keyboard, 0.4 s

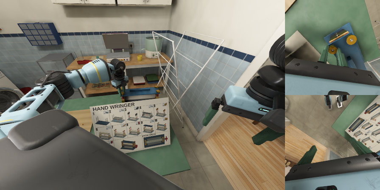R 246 245 142, 0 100 0, -89 0 46, 110. L -151 439 550, -1 100 -1, 61 2 79, 25. Base. Head 27 40. Camera 1438, 0 64 77, 100 0 0

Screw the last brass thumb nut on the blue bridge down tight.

L> k1 e44 l1 x8
